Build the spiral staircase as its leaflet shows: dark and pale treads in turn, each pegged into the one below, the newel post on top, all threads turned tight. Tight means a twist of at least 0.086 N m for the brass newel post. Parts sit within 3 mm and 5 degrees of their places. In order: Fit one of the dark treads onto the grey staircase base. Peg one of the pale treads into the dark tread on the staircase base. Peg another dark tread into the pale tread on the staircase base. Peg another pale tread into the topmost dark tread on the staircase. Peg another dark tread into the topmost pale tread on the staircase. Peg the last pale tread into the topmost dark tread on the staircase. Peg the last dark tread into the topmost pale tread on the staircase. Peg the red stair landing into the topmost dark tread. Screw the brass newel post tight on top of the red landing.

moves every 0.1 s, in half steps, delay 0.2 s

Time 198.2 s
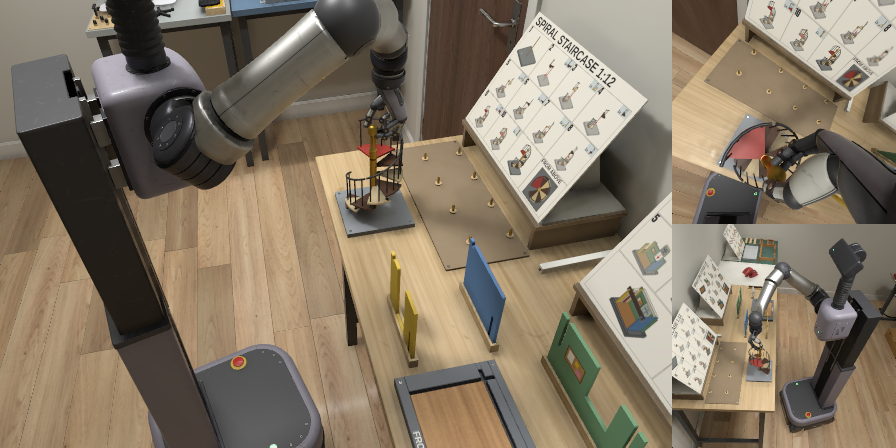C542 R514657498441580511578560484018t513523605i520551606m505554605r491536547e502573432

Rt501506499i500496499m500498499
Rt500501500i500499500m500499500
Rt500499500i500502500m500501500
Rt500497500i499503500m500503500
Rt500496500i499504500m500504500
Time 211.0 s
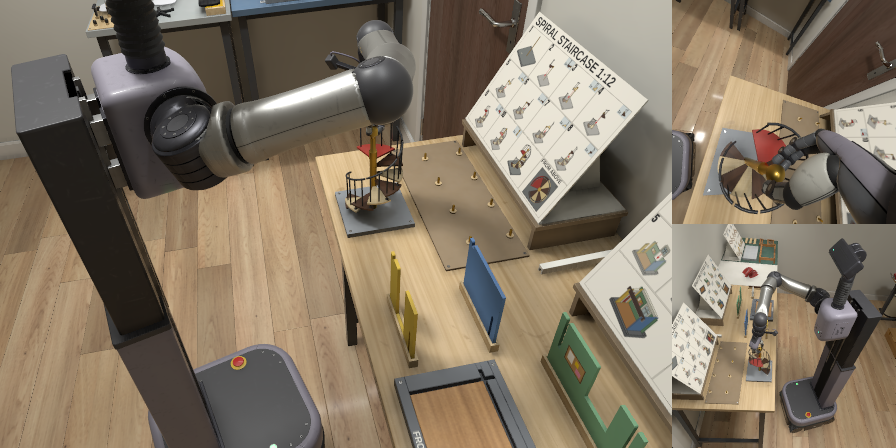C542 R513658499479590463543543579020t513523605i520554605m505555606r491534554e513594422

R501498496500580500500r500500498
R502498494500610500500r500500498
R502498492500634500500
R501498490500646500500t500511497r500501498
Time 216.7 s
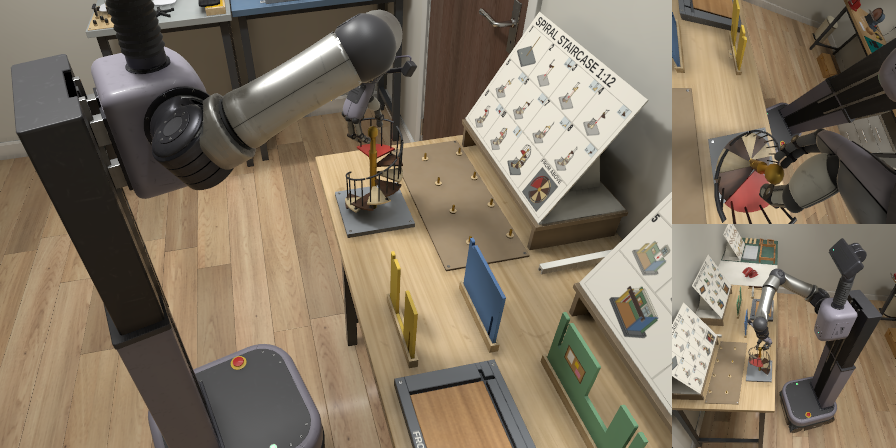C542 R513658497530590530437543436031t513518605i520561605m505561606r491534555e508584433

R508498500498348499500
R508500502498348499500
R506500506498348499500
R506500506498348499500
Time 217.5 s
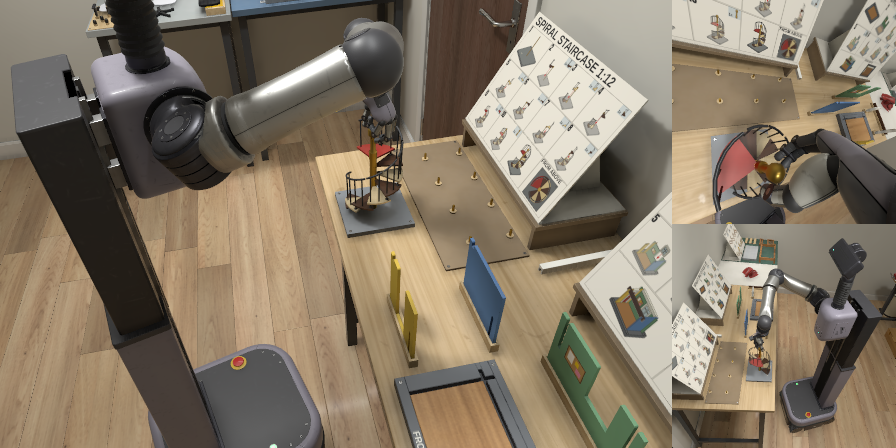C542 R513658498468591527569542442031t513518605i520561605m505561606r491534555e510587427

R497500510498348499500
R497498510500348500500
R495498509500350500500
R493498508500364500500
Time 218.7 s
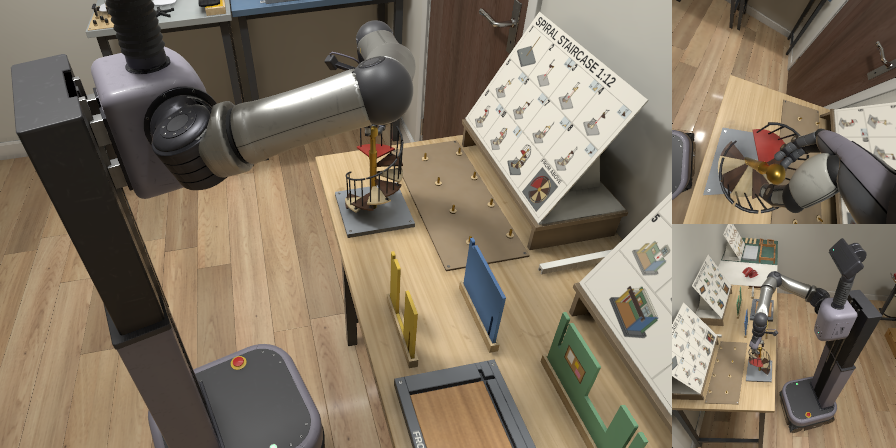C542 R513658498480590462543543579031t513518605i520561605m505561606r491534555e513594422

Rt500506500m500494500
Ri500495500m500494500
Rt500505500i500495500
Rt499500500i500495500m500499499
R498498499t500499500i500497500
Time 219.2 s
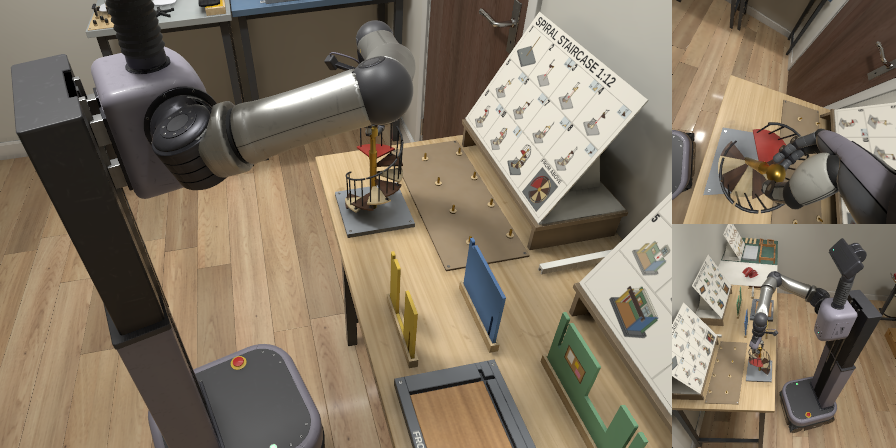C542 R513658498480590462543543579021t513522605i520556605m506556606r491534555e513594422

Rt500505498i499499499m500495498
R498498499t501511497i499498499m500493498r500500498
R498498499500502500500i499497499
R500498500501520498500t500509498r500500498
R502498499501542498500t500508498r500500498
R503498497500580500500r500500498
R504498493500610500500r500500498
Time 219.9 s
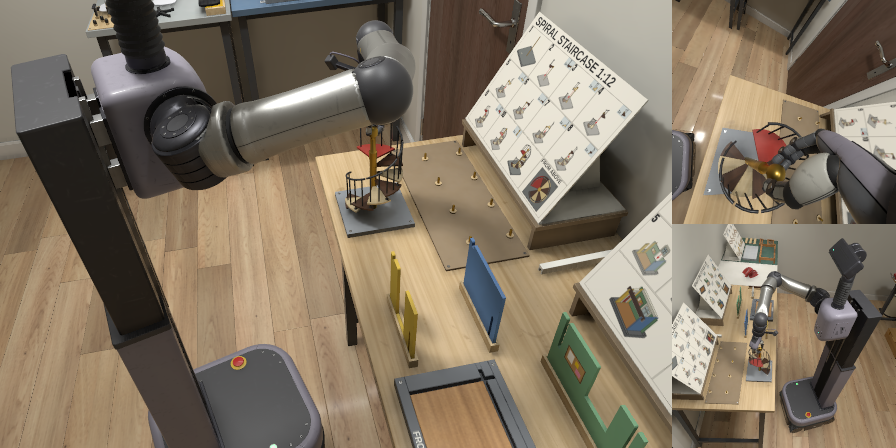C542 R513658498479590463545543578019t513523604i520554605m506556606r491534553e513594422

R505498491500634500500
R503498490501646498500r500500498e493480510
R501498490501652498500e493484515
R497498489501652498500t500509498i499496499r500501498e492484519
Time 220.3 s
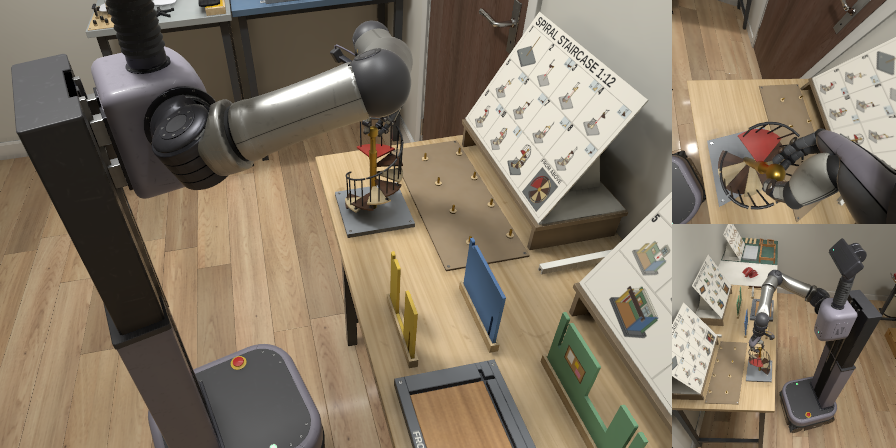C542 R513658498464590478577543547019t513523604i520554605m506556606r491534551e512591422

R495498488500652500500t500510498i499495499m499493498r500501498e491482522
R493498489500652500500t500511497
R491498489500652500500i499494498r500501498
R488498490500652500500t500511497
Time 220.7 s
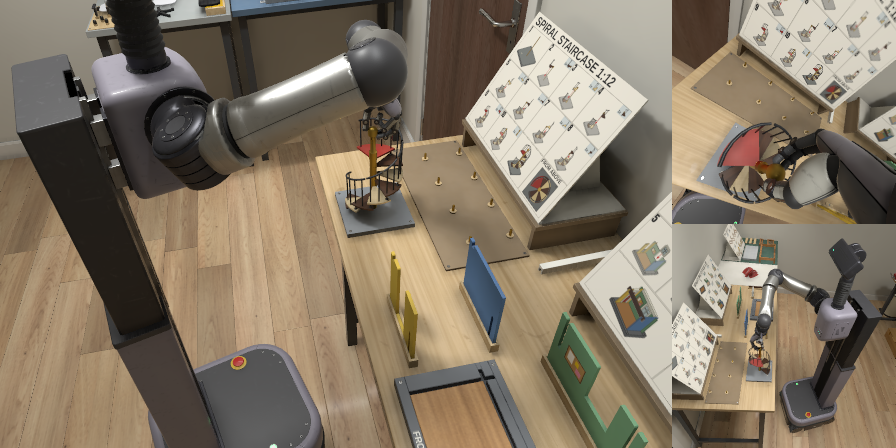C542 R514658498459591511587542476019t513524604i520554605m506556606r491535549e510588425

R488498492500652500500r500501499
R487498496498652499500
R486498498498654499500
R485498500500654500500
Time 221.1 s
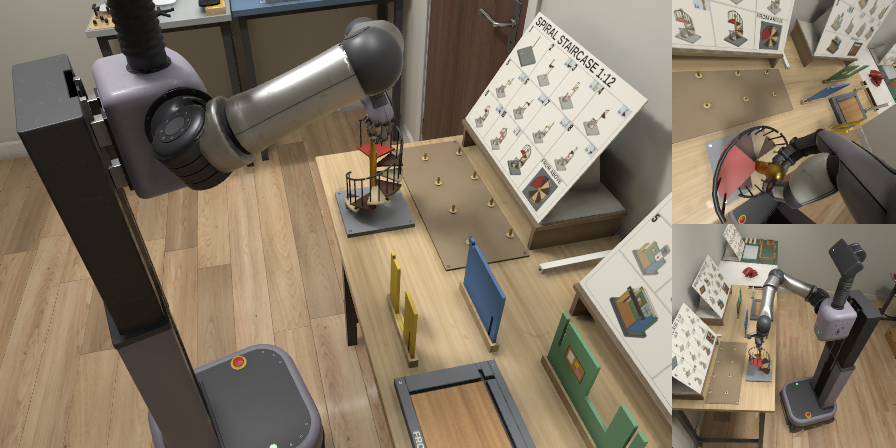C542 R514658498481590538541543420018t513524604i520554605m505555606r491536547e509586429

R485498502500652500500
R486498504500652500500
R488498507500652500500
R489498509500652500500
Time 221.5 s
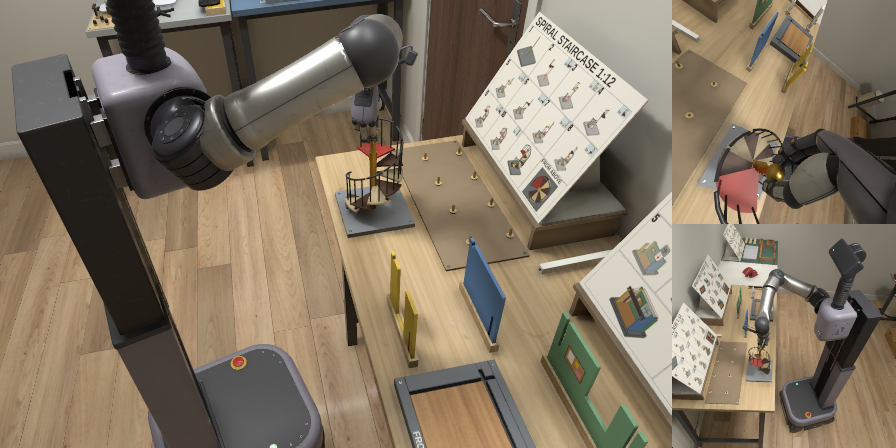C542 R513658497515590540468543415018t513523604i520554605m505555606r491536547e508585432

R491498510500652500500
R492498512500652500500
R494498513500652500500
R498498512500652500500
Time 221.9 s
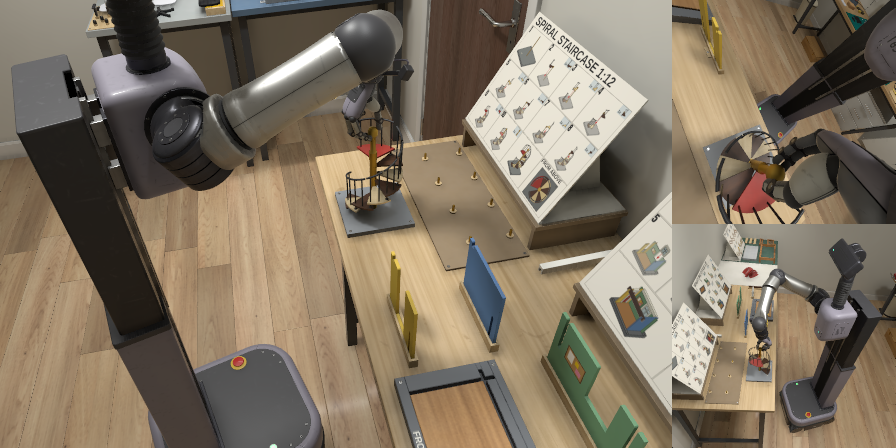C542 R513658497539590516416543465018t513523605i520554605m505555606r491536547e507583433

R500498513500652500500
R503498511500646500500
R503498509501624498500
R502498507501596498500
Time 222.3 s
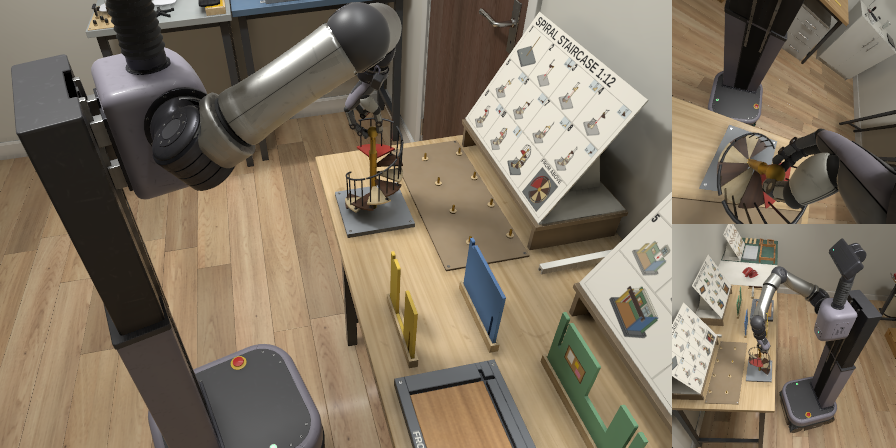C542 R513658498538590482418543538018t513523605i520553605m505555606r491536547e505579433

R501498504502560501500
hold
Rt499512497i500496499
hold
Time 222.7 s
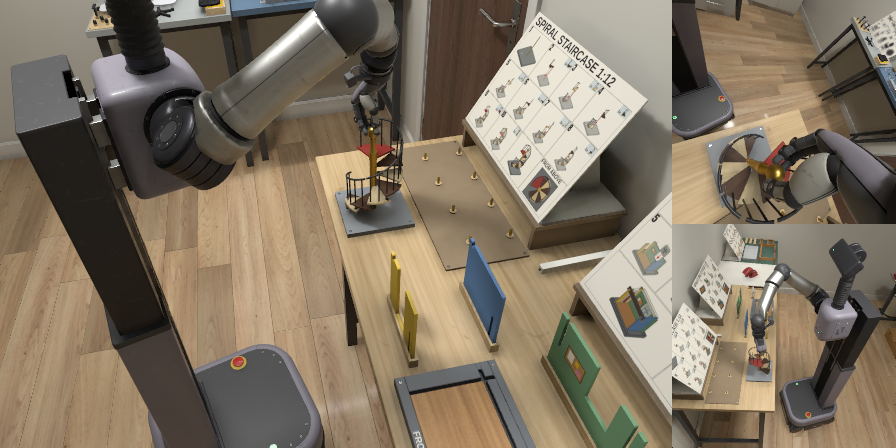C542 R513658498522590463453543577018t513523605i520553605m505555606r491536547e501574434

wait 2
Rt500506499i499498500m500497499
Rt501500500i500501500m500499500
Rt500499500i500502500m500501500
Rt500498500i500503500m500503500
Rt500497500i500504500m500504500
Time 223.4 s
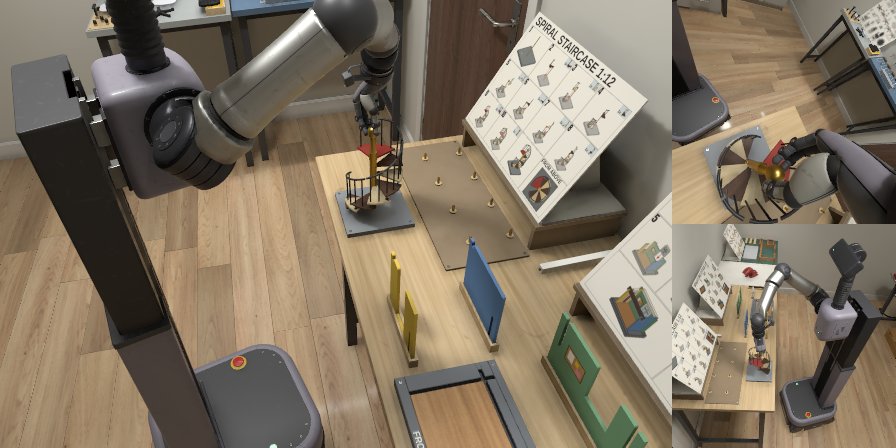C542 R513658498520591463457542580020t513522605i520554605m505555606r491536547e501573434

Rt500495500i500505500m500505500r500499502
Rt500497499r500499504
Rm500502499r500499504
Ri500501500r500499505
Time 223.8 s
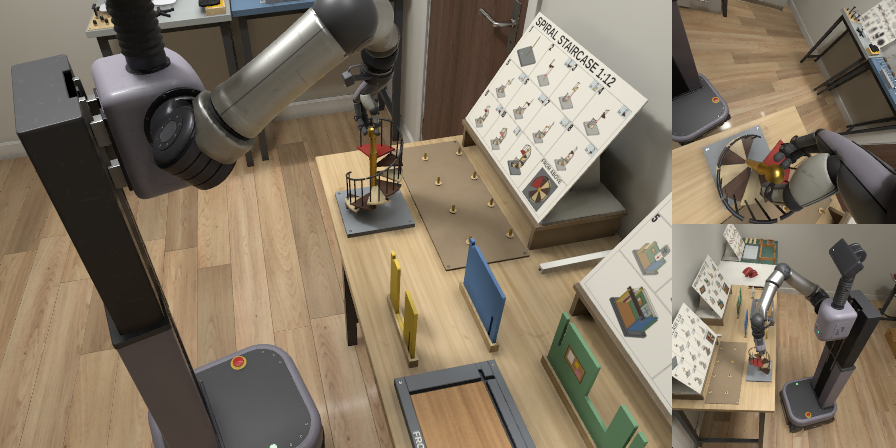C542 R513658498520591463457542580029t513518605i520559605m505560606r491536548e501574434

Rr500499504
R498498499498490499500i500501500r500499504
R496498499499470498500
R494498498500438500500
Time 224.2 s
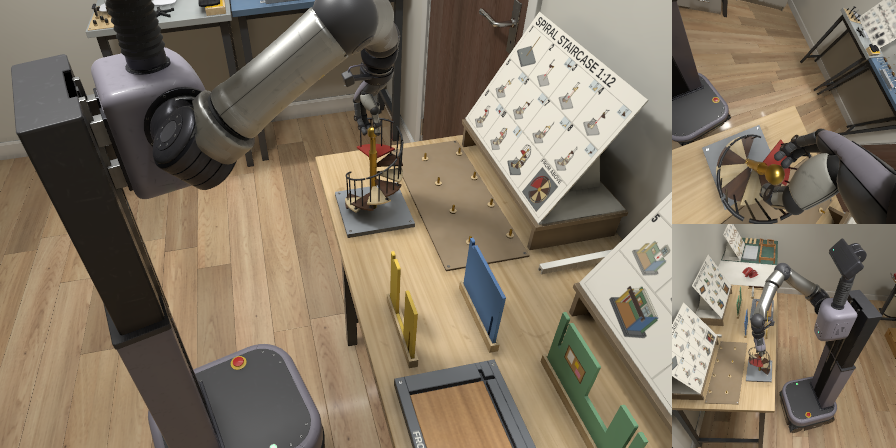C542 R513658498520591463457542580031t513518604i520560605m505561605r491534554e501574434

R493500496500404500500
R494500494500376500500
R494500492500360500500
R497500491500352500500
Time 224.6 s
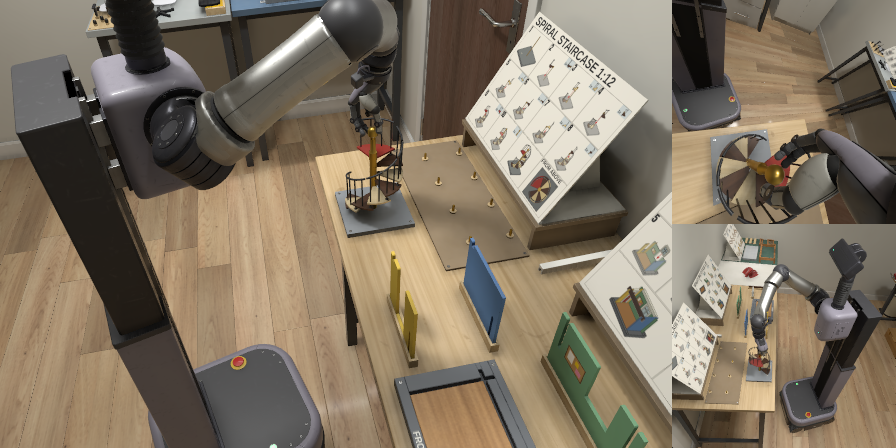C542 R512658498532591472432542560031t513518604i520561605m505561605r491534555e503576433

R497498491500350500500
R499498491500348500500
R500498492498348499500
R502500492498348499500
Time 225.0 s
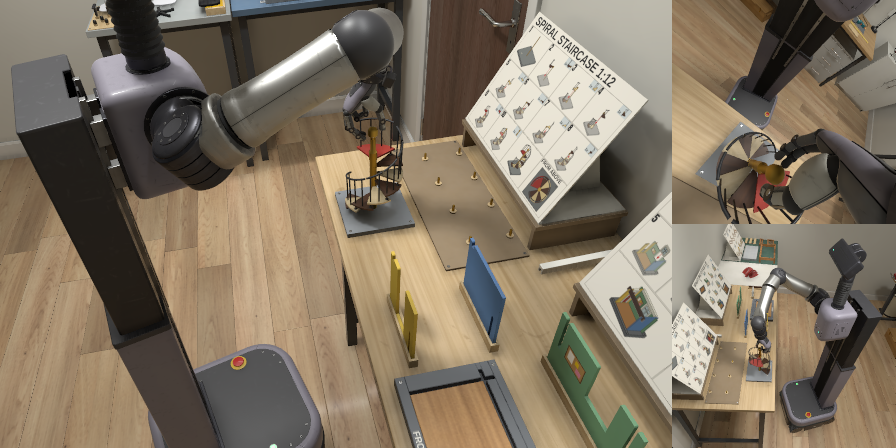C542 R512658498542590503410543494031t513518604i520561605m505561605r491534555e507582433

R504500493498348499500
R506500494500348500500
R507498496500348500500
R509498499500348500500
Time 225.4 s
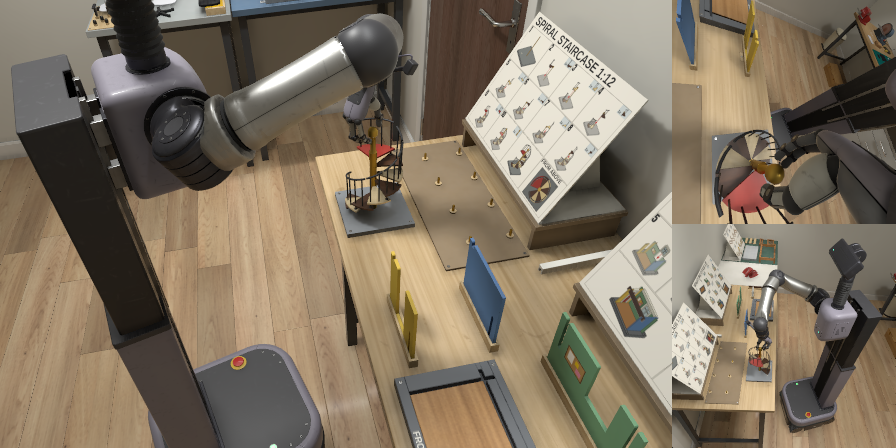C542 R513658497527590533443543429031t513518604i520561605m505561605r491534555e508585433

R506498500498348499500
R508500502498348499500
R507500504498348499500
R506498506500348500500
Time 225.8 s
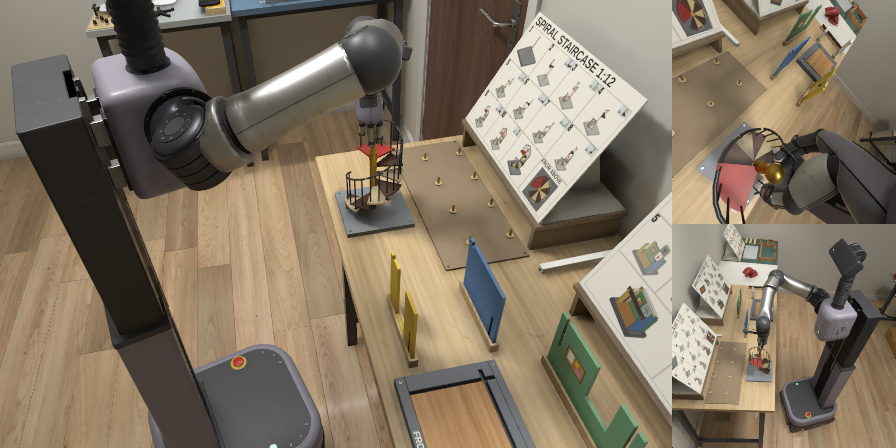C542 R513658497494590542513543411031t513518604i520561605m505561605r491534555e509586430

R504498507500348500500
R501498509500348500500
R501500511498348499500
R499498510498348499500
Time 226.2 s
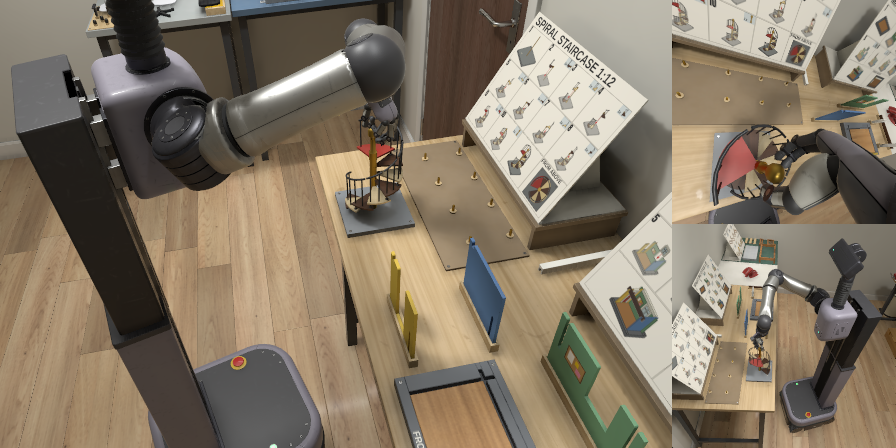C542 R514658498465590524575543449031t513518604i520561605m505561605r491534555e510588427

R499500510500348500500
R497500510500348500500
R495498509500348500500
R493498508501364498500
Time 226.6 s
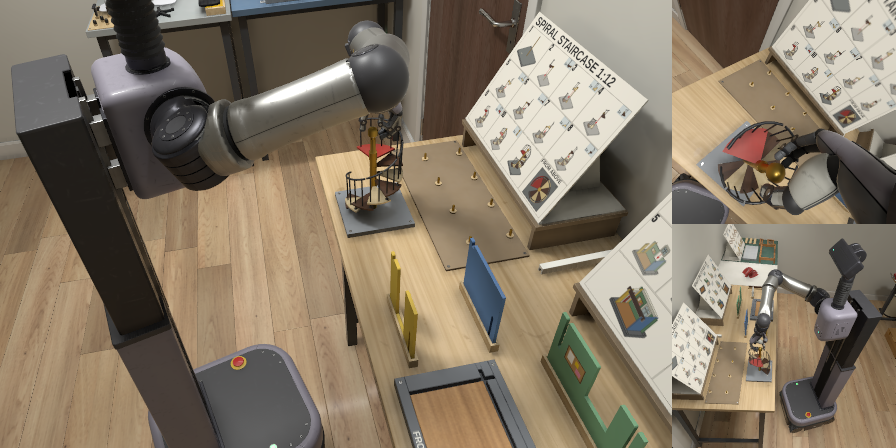C542 R513658498458590490588543520031t513518604i520561605m505561605r491534555e511590424

R492498506501388498500
R494500505500422500500
R495500503500456500500
hold
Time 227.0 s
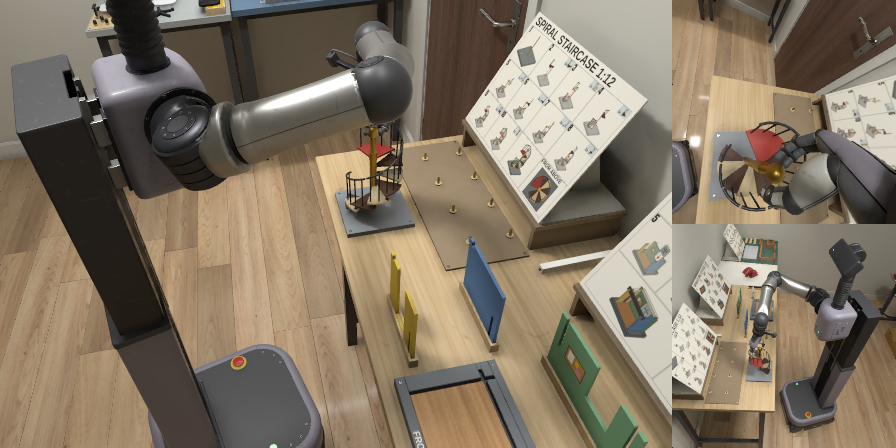C542 R513658498475591466554542573031t513518604i520561605m505561605r491534555e512594422

R498498501
hold
hold
hold
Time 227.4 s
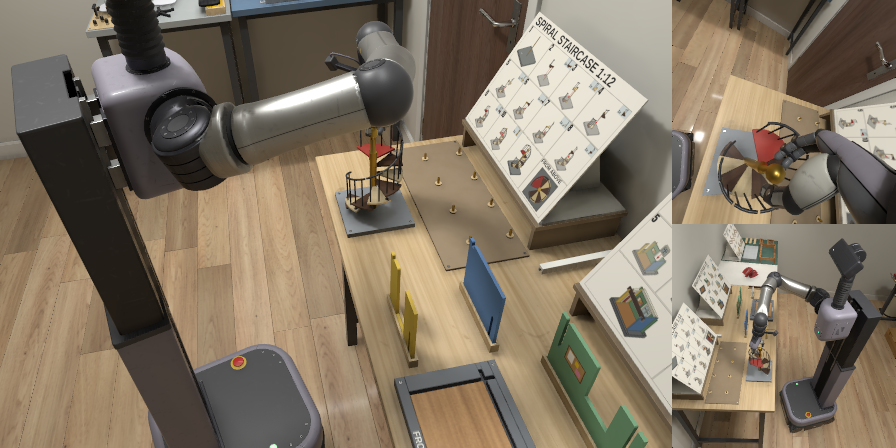C542 R513658498480591463543542580031t513518604i520561605m505561605r491534555e513595422

Rt500504500i500496500m500495500
hold
Ri500496500m500495500
Rt500503500i500496500m500495500
Ri500496500m500495500
Rt500503501i500496500m501500500
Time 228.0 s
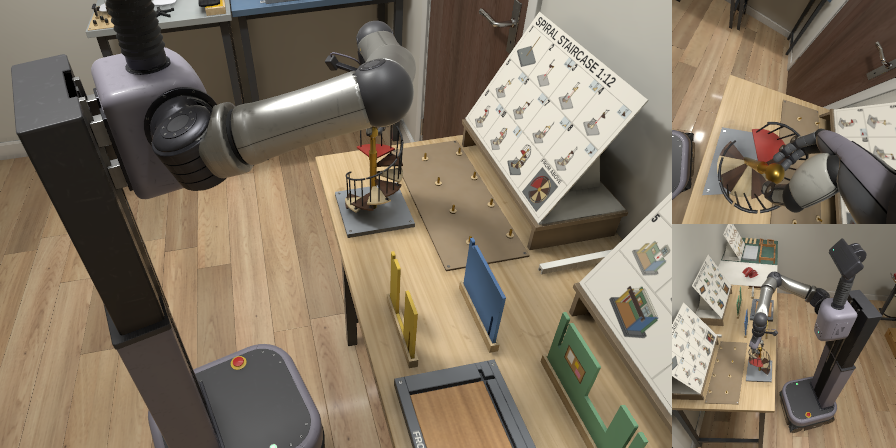C542 R513658498480591463543542579023t513521604i520557605m505556605r491534555e513595422

Rt500498500i500495500
Rt500503500i499499500m500497499
Rt500507498i499498499m499494498r500500498
Ri499497498
R496500499500510500500t500508499i499495499m500495499r500500497
R499500498500530500500t500507499
R499500496500560500500r500500498
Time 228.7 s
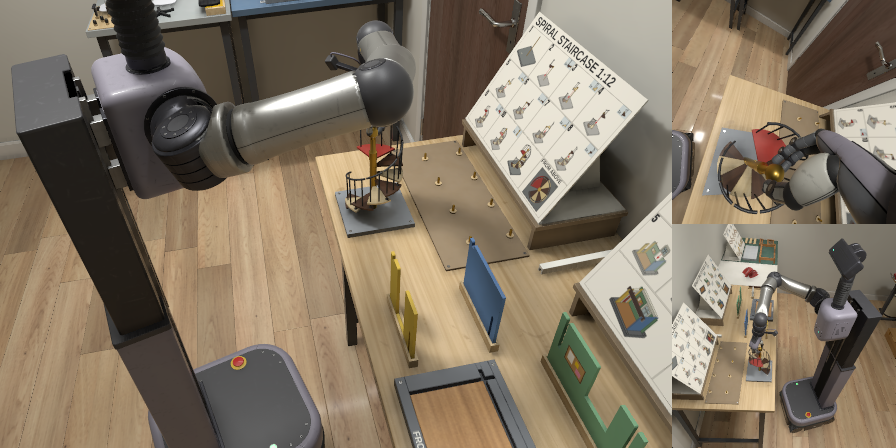C542 R513658499480591463544542579019t513523604i520554605m505554605r491534554e513595422

R502500494500596500500t501509498m500494498r500500498
R500500492500624500500t501510497i499495498r500500498
R501500490500642500500t501511497i499494498m499493497r500501498
R499500489501650498500r500501498
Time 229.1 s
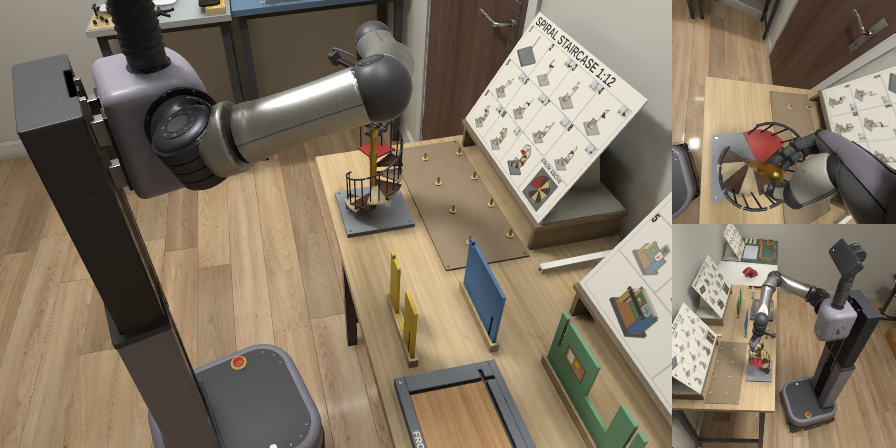C542 R514658498468591472567543561018t512523605i520553606m506554606r491534551e512593422

R497500489501652498500m500492497r500501498
R495500488501654498500r500501498
R493500489500654500500
R490500491500654500500e494492525
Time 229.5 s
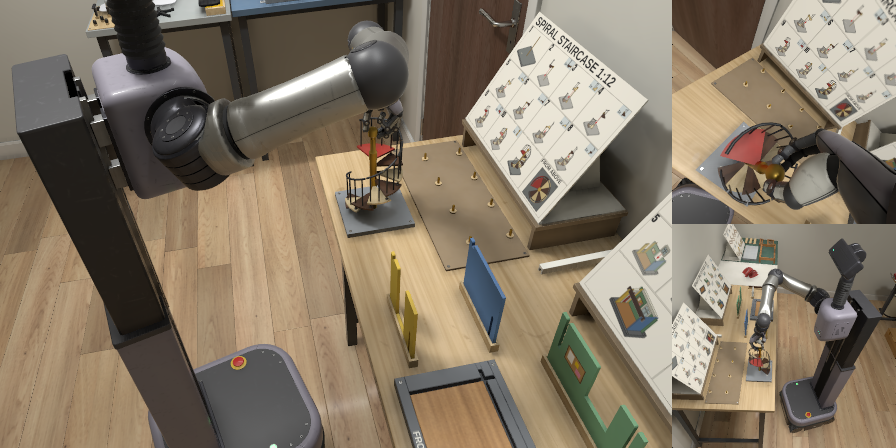C542 R514658498458591503590542495018t512523604i520553605m505554605r491535548e511589424

R488500492498654499500
R487500494498654499500
R485500495498654499500
R484500499500652500500
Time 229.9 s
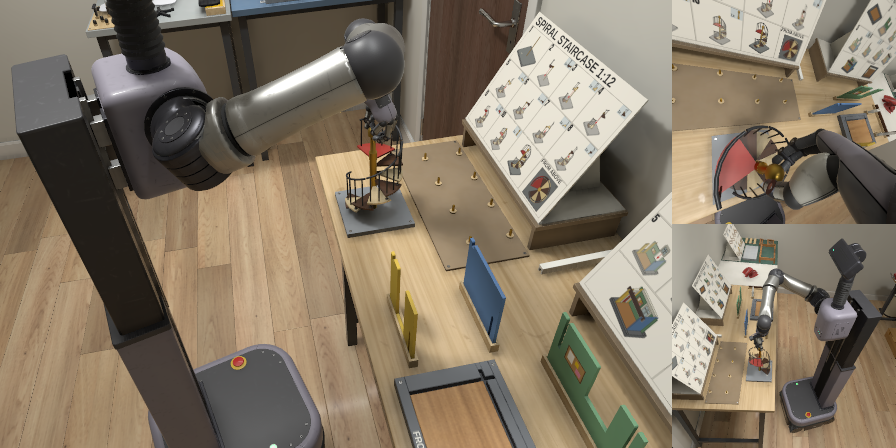C542 R514658497474590533557543430018t513523604i520553605m506554605r491536547e510587427

R485500502500652500500
R484500504500652500500
R486500506500652500500
R488500507500652500500
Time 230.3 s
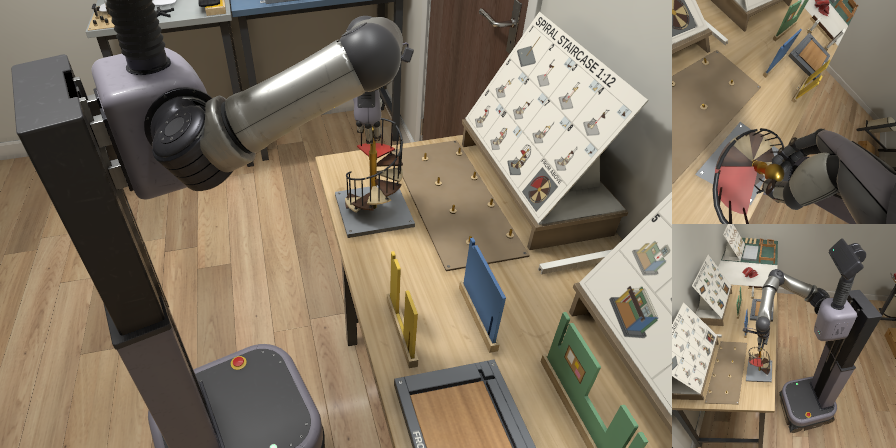C542 R513658497502590542496543410018t513523604i520553605m506553605r491536547e509586431

R489500509500652500500
R491500510500652500500
R494498513500652500500
R496500511500652500500
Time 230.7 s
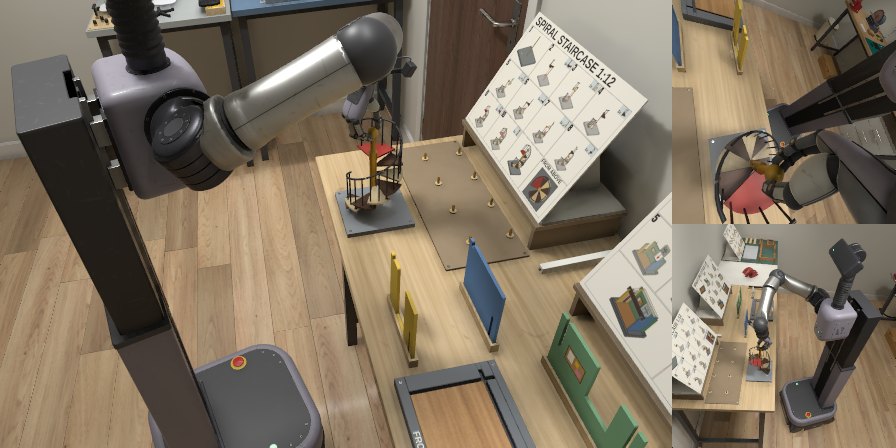C542 R512658497536590524425543449018t513522604i520553605m506553605r491536547e508584433

R498500512500652500500i499496499m499494498r500501499
R501498511500652500500
R503498511502650501500
R504500507502636501500
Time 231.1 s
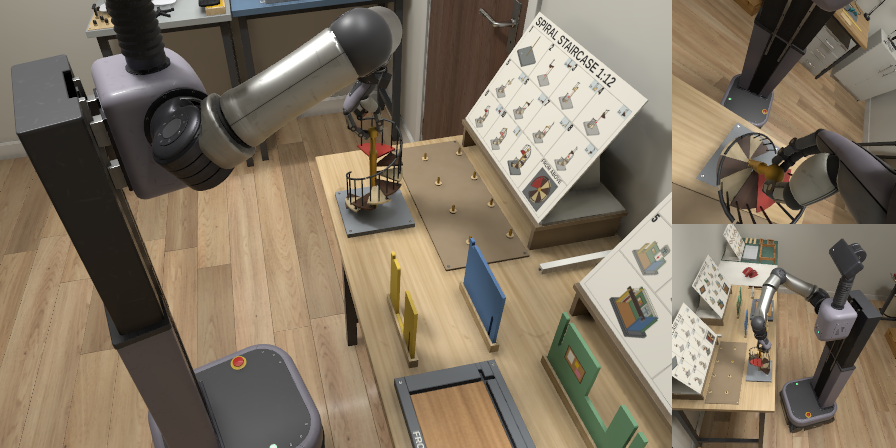C542 R512658498543590494410543511018t512522604i520552605m506553605r491536547e506581433

R505500506502612501500
R503500503500578500500t501510498i500497499m500495498
R501500502500544500500t501508498i500498499
Rt501509498i500497499
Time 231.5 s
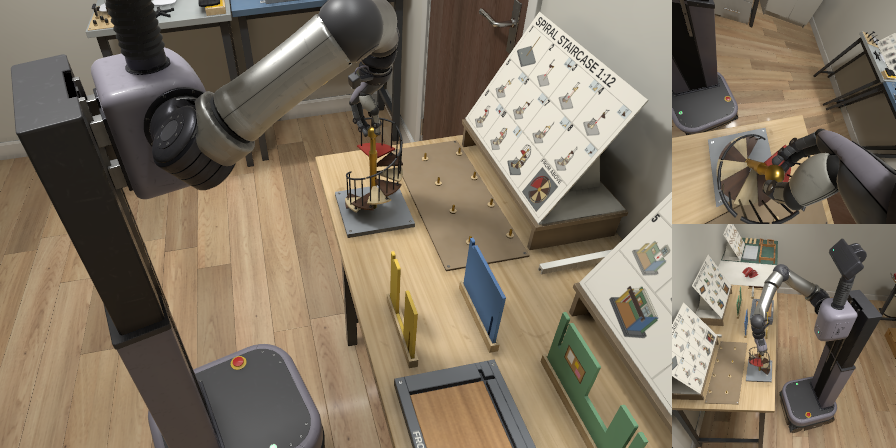C542 R512658498525591466447542573018t512522604i520553605m505553605r491537546e503576433

Rt501508498
Ri499498499r500500501
hold
Rt501506499i500498500m500496499
